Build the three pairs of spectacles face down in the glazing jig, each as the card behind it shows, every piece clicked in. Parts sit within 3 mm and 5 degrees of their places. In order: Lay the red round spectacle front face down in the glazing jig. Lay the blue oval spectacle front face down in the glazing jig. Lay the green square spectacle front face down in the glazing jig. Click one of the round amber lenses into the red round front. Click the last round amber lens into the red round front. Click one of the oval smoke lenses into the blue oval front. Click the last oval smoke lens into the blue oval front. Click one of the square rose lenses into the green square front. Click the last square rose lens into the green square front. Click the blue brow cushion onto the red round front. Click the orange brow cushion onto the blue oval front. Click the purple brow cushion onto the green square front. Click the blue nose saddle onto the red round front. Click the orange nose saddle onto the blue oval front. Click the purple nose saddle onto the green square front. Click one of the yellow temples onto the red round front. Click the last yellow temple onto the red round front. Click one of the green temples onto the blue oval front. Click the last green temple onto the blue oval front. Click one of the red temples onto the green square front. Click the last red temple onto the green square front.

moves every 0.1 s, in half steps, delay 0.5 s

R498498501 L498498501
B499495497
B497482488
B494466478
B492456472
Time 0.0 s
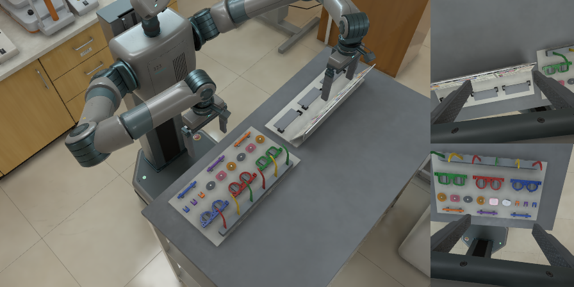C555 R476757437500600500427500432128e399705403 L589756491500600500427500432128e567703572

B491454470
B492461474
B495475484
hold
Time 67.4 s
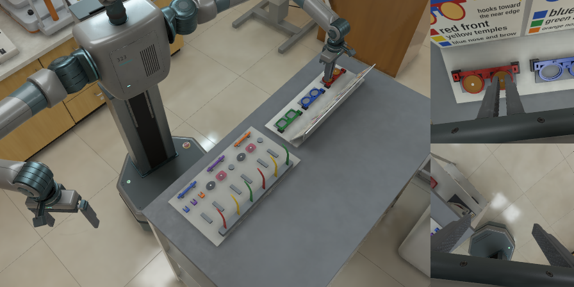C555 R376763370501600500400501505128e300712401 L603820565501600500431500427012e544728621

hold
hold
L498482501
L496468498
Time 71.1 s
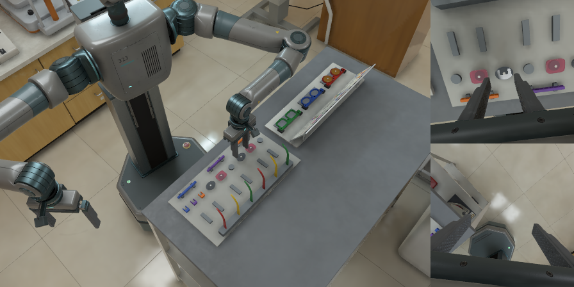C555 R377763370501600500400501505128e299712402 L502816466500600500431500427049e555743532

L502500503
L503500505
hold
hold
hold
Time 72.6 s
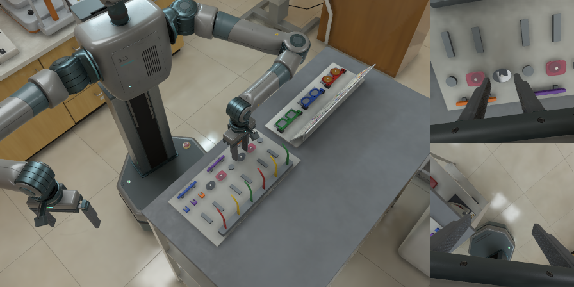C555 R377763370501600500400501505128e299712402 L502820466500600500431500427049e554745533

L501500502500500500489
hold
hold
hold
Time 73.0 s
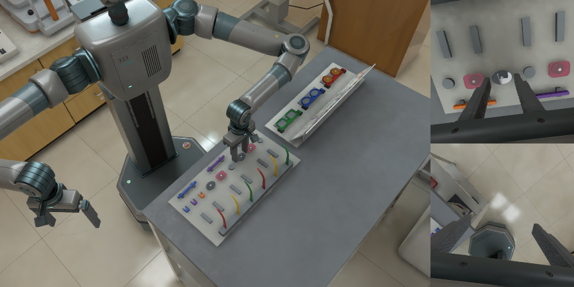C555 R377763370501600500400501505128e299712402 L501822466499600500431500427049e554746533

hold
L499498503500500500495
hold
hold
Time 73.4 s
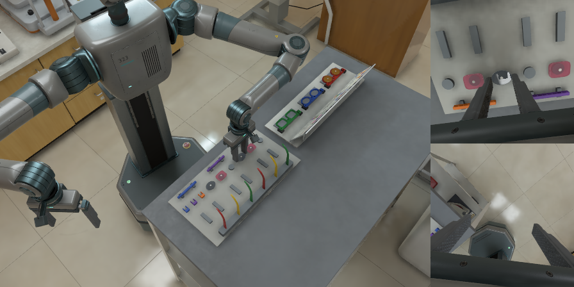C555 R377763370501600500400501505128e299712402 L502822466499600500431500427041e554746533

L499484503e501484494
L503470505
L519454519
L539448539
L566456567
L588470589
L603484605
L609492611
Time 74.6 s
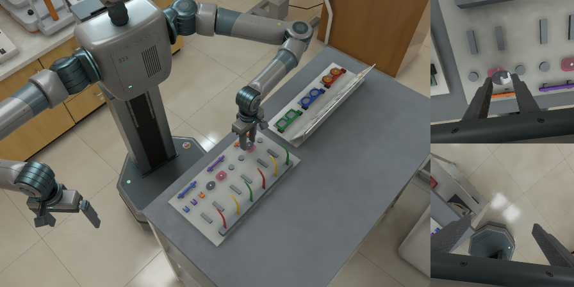C555 R377763370501600500400501505128e299712402 L512814476499600500431500427041e558740544

L611498614
L611500614
L612498611501500497500
L612498611
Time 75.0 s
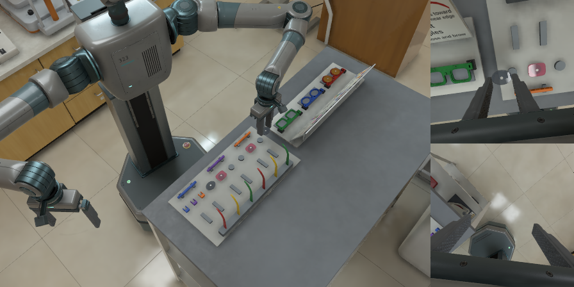C555 R377763370501600500400501505128e299712402 L529813492499600500431499427041e560736569

L612498611
L611498614
L610498612
L610500612
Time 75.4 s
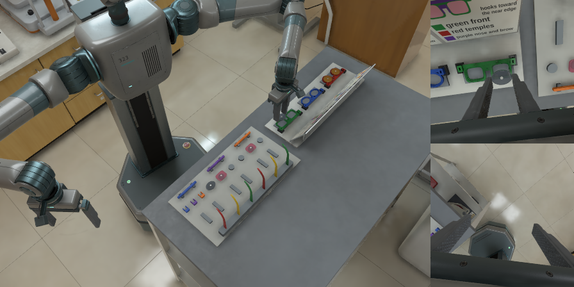C555 R377763370501600500400501505128e299712402 L549813512499600500431499427041e555733596

L606508606
L596516598
L574526574
L551532553
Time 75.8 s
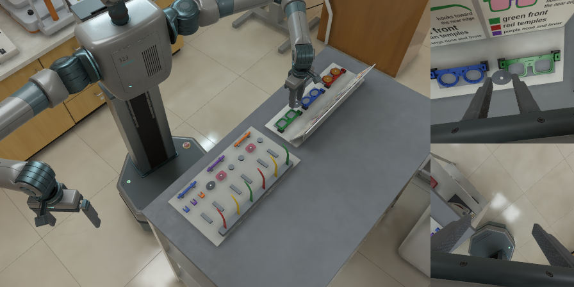C555 R377763370501600500400501505128e299712402 L566813529499600500431500427041e549730611

L527526528
hold
hold
hold
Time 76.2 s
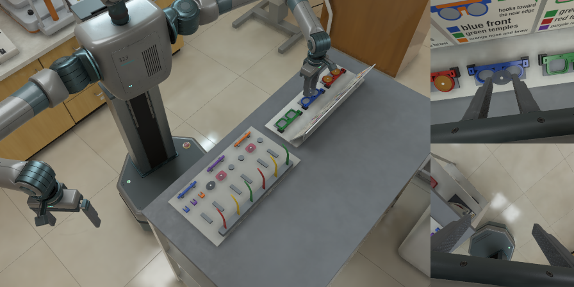C555 R377763370501600500400501505128e300712402 L580815543499600500431499427041e546729617

hold
hold
hold
L497498499
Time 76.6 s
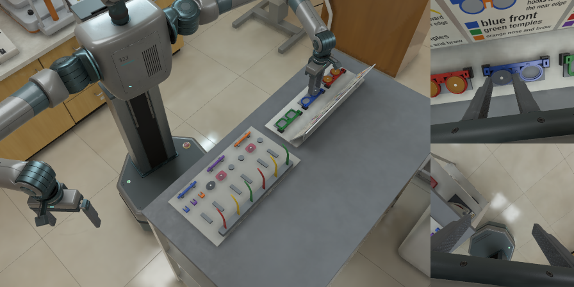C555 R377763370501600500400501505128e300712402 L585819548500600500431500427041e545729619

L494496499
hold
hold
L498498501
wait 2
L498502501
L497506502
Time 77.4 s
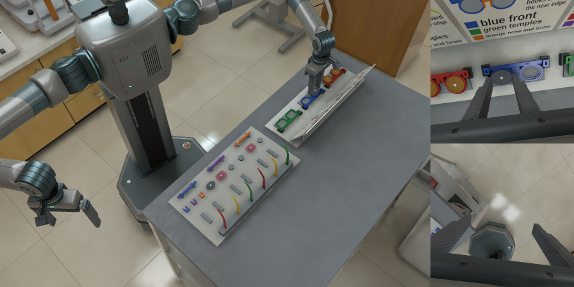C555 R377763370501600500400501505128e300712402 L585819547500600500431500427041e545729619

L497508502
L497510502
L498508501
L498506501
L498504501
L498502501500500500510
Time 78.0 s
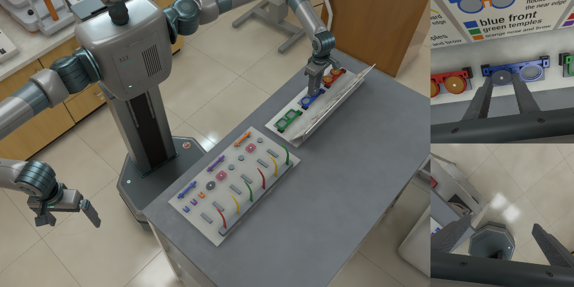C555 R377763370501600500400501505128e300712402 L585819547500600500431500427041e545729619

L498502501500498500505
hold
hold
hold
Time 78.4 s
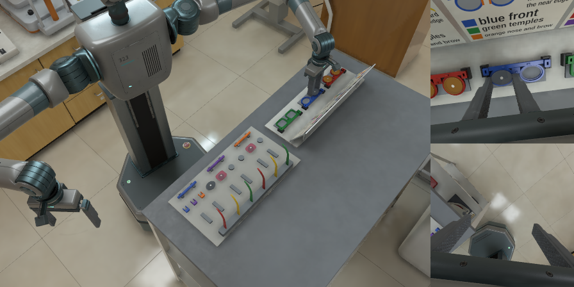C555 R377763370501600500400501505128e300712402 L585821547500600500431500427041e545729619

L498490501
L498482501
L498478501
hold
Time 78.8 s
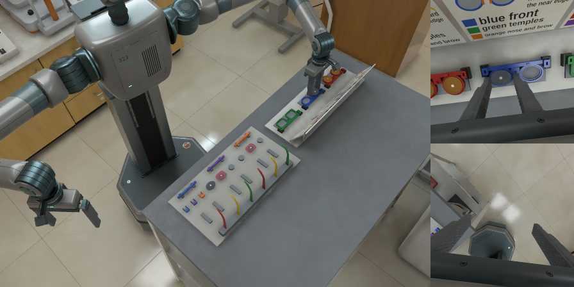C555 R377763370501600500400501505128e300712402 L585821547500600500432500427046e545729619

hold
hold
hold
hold
L498498501500500500466
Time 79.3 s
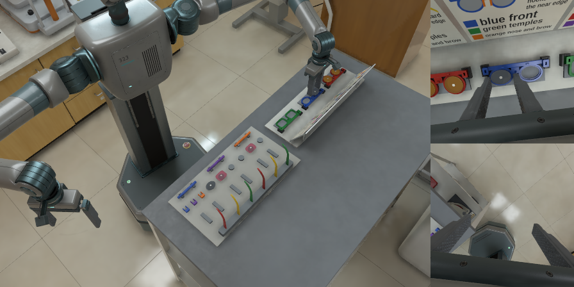C555 R377763370501600500400500505128e300712402 L585819547500600500432500427046e545729619

hold
hold
hold
L502500499
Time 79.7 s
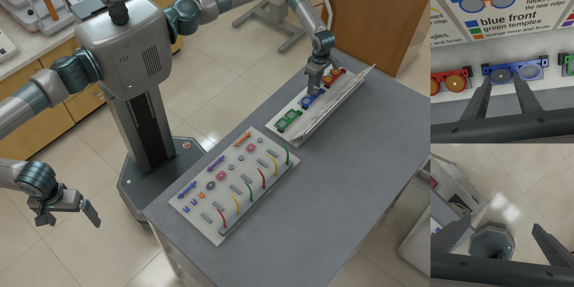C555 R377763370501600500400501505128e300712402 L585818547500600500432500427046e545729619

L508504495
L511510491
L507520493
L502528496
L500536500
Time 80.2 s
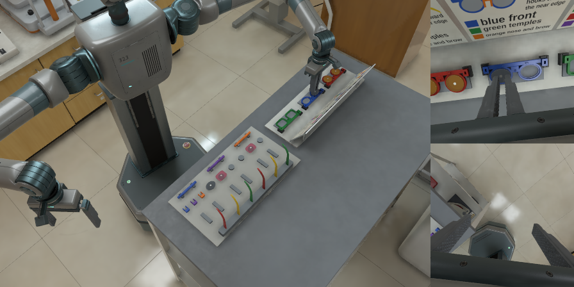C555 R377763370501600500400501505128e300712402 L585818547500600500432500427012e545729619

L499542503
L499544503
L499530503
L499510503
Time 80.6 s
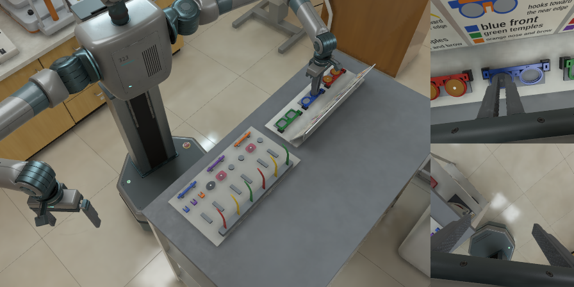C555 R377763370501600500400501505128e300712401 L586820546500600500432500427012e546729617

L499500503
L499498503
hold
hold
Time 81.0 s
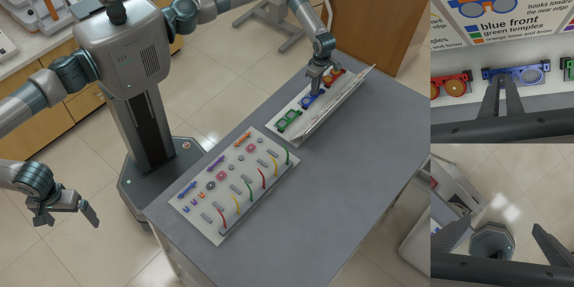C555 R376763370501600500400501505128e300712401 L586820546501600500432500427012e546730617

hold
hold
hold
L499484503
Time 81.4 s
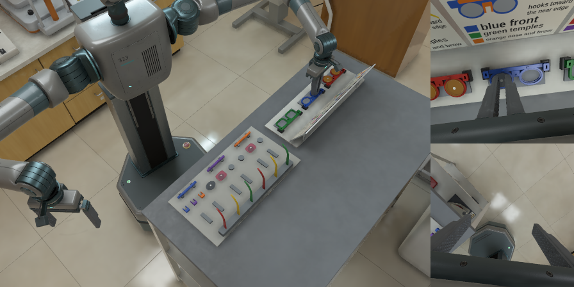C555 R377763370501600500400501505128e300712401 L586820546499600501432500427012e546730617

L496470498
L479460482
L458460460
L430470435
L412480414500502500537e525502461
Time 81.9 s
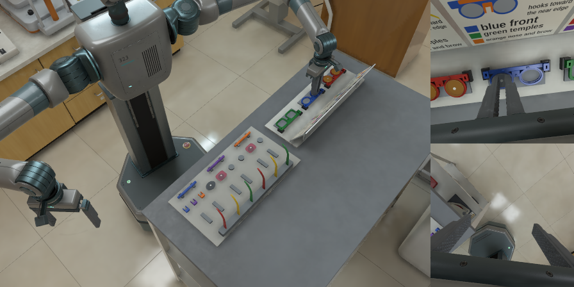C555 R377763370501600500400501505128e300712402 L586820546500600500432500427012e546730617

L398488404e529506446
L392494398e533506436
L390496399e535508425
L390498399
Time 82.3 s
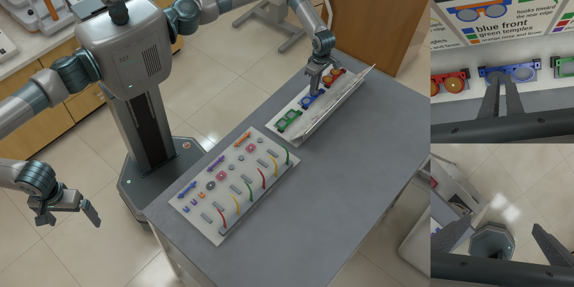C555 R377763370501600500400501505128e300712402 L581814541500600500432500427012e546729617

L391498396
L391498396
L390498395
L389500397
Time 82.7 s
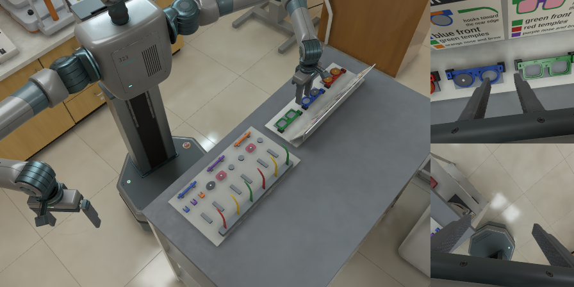C555 R377763370501600500400500505128e300712402 L568813528500600501431500427049e549730611

L389500397498500501500
L389498397e520518364
L389498397e514518358
L391498396e507516351
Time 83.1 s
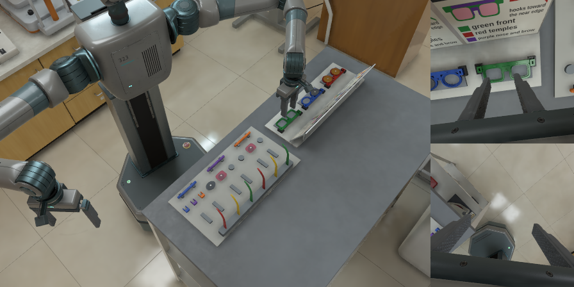C555 R377763370501600500400501505128e300712402 L551813512500600501431501427049e555732597

L391498396e499518351
L391498396e491520349
L392498398e481516344
L391498396
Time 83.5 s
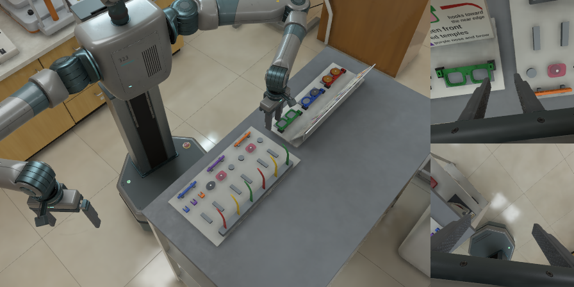C555 R377763370501600500400501505128e299712402 L532813493500600501431501427049e560736573

L391498396
L389498397
L390500399
L390500399
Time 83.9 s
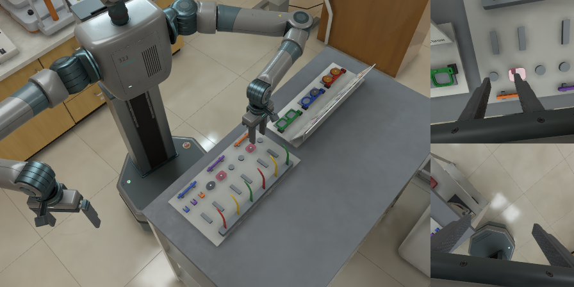C555 R377763370501600500400501505128e299712402 L517813479500600501431501427049e560738555

L390498399e430510362
L393498400e426506369
L398502404e422506379
L406508413e422512393
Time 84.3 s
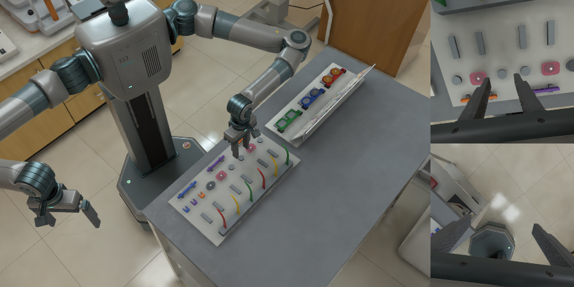C555 R377763370501600500400501505128e299712402 L501813462500600501431501427049e555740531

L425516431e438516421
L448522452
L471518473
hold
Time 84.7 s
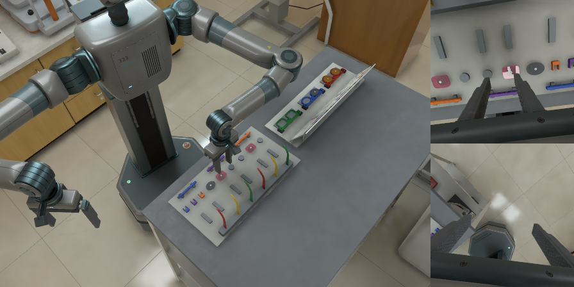C555 R377763370501600500400501505128e299712402 L484813446500600501431501427049e545742509

hold
hold
hold
hold
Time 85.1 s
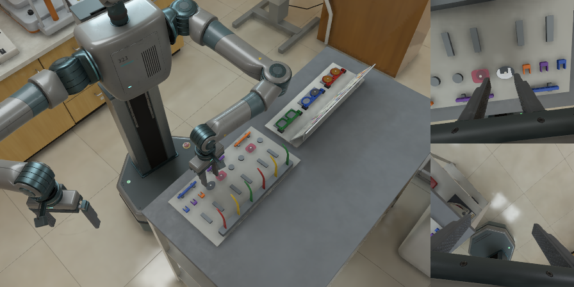C555 R377763370501600500400501505128e299712402 L472816435500600501431501427049e534744495

hold
L500498504
L502498506
hold
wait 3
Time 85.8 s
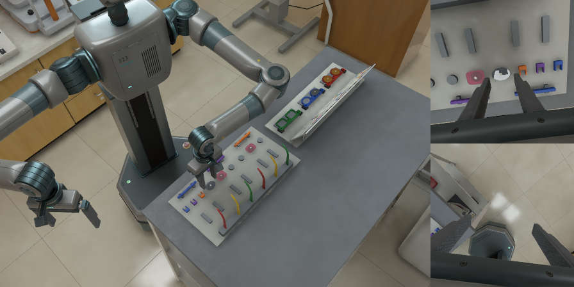C555 R377763370501600500400501505128e299712402 L471817434500600500431500427049e533745493

L501510502
L501518502
L501526502
L501526502
L501522502
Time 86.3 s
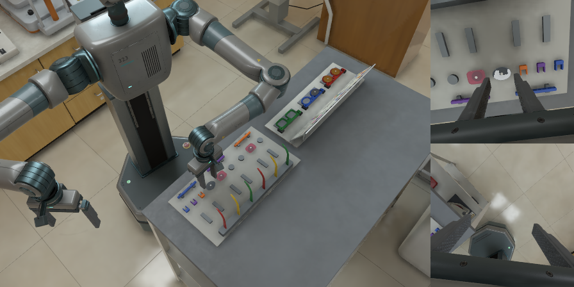C555 R377763370501600500400501505128e299712402 L471817435500600500431500427049e533745493

L501516502
hold
L501504502
hold
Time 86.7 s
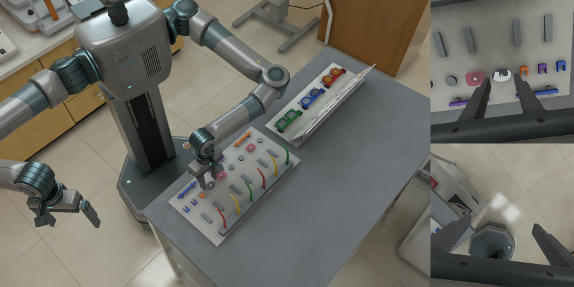C555 R377763370501600500400501505128e299712402 L472820434500600500431500427049e533747494

L501500502498500501489
hold
hold
hold
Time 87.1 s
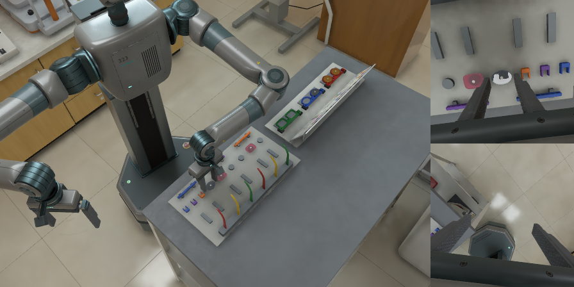C555 R377763370501600500400501505128e299712402 L472822434500600500431500427049e532748494

hold
L499498503500500500495
hold
hold
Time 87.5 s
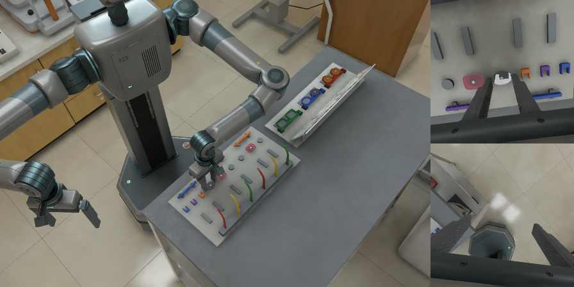C555 R377763370501600500400501505128e299712402 L472822434500600500431500427041e532748494

L500484504
L503468505
L517452520
L535448537
L562456563e552470559
L582468583e568474587
L597482599e574480609
L603490605e573486622
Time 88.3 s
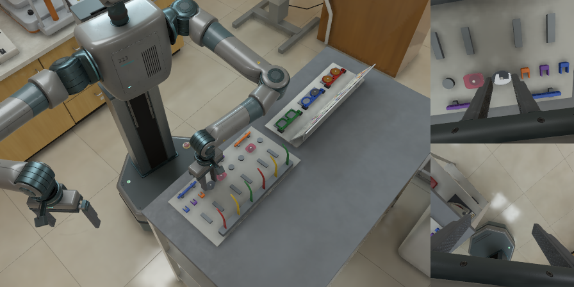C555 R377763370501600500400501505128e299712402 L472821434500600500431500427041e533748494

L605496609e570486631
L605498609
L605498608
L605498608
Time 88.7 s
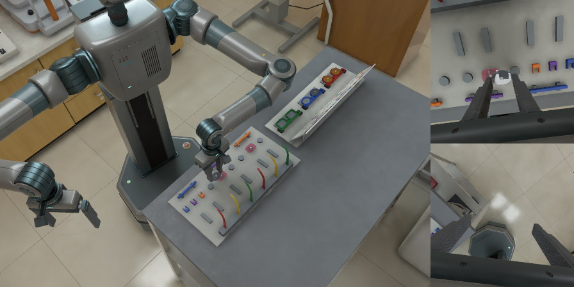C555 R377763370501600500400501505128e299712402 L481814443500600499431499427041e543742507

L605500608
L605500608
L607498607
L607498607e513478646
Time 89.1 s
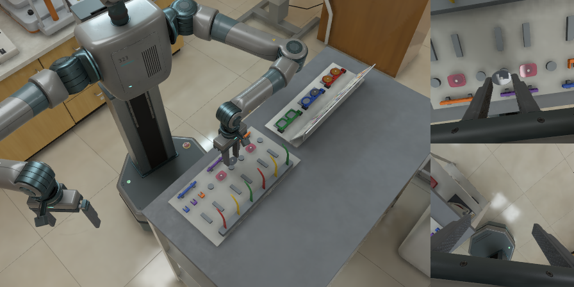C555 R377763370501600500400501505128e299712402 L495813458499600499431499427041e552741522

L607498607
L605500608
L605498608
L605498608501500497500
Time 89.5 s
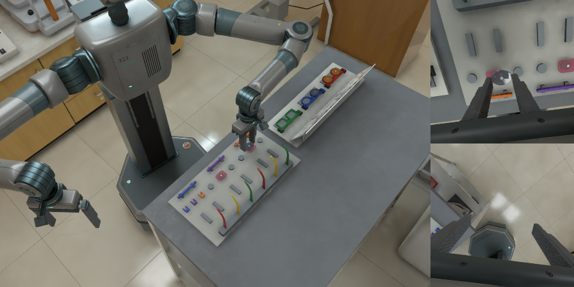C555 R377763370501600500400501505128e299712402 L514813476499600499431499427041e559739552

L605498608
L604498607
L604500607
L605498608
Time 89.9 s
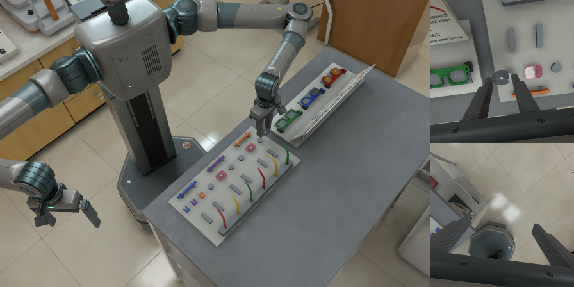C555 R377763370501600500400501505128e299712402 L530813492499600499431499427041e559735575

L605500608
L604500607
L598508601
L589518590
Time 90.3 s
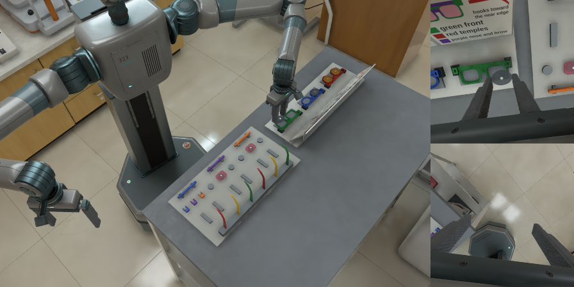C555 R377763370501600500400501505128e299712402 L545813507500600499431499427041e557733591

L569528570
L545534547
L523526525
hold
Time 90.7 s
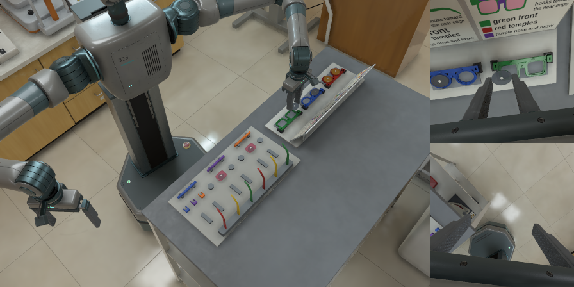C555 R377763370501600500400501505128e299712402 L563813525499600499431499427041e550730610

hold
L499500503
hold
hold
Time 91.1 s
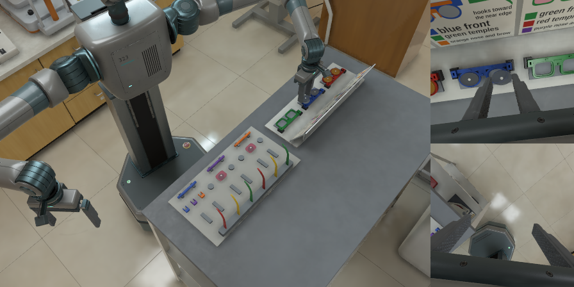C555 R377763370501600500400501505128e300712402 L574818536499600500431499427041e547730615

hold
hold
L496498498
hold
hold
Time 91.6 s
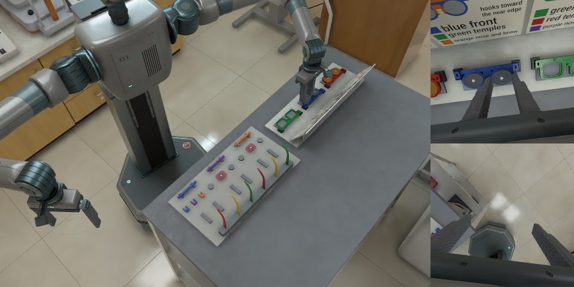C555 R377763370501600500400501505128e300712402 L575819537500600500431500427041e547730615

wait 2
L498500501
L498504501
L499508503
L499508503
L498508501
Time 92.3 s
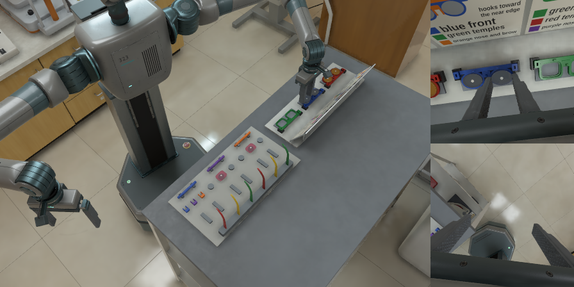C555 R377763370501600500400501505128e300712402 L574819536500600500431500427041e547730614

L498506501
L498504501
L498504501498500501510
L498504501498500501505
hold
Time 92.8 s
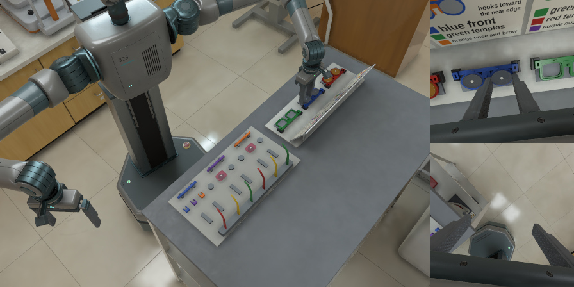C555 R377763370501600500400501505128e300712402 L574821536500600500431500427041e547730614

hold
L498502501
L498492501501500502500
L497482502
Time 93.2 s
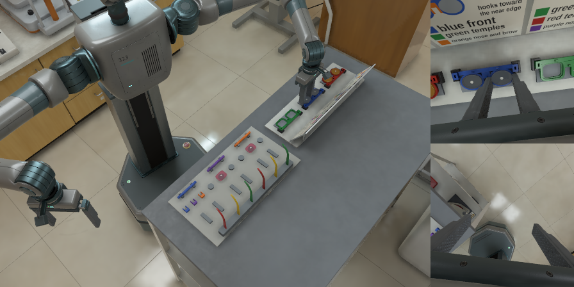C555 R377763370501600500400501505128e300712402 L574821536500600499431500427049e547730614

L498480501
hold
hold
hold
hold
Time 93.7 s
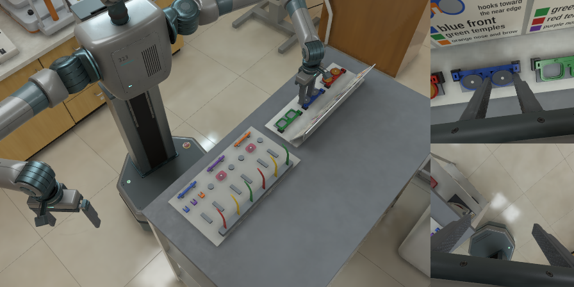C555 R377763370501600500400501505128e300712402 L574821536500600500431500427046e547730614

hold
L498498501500500500466
hold
hold
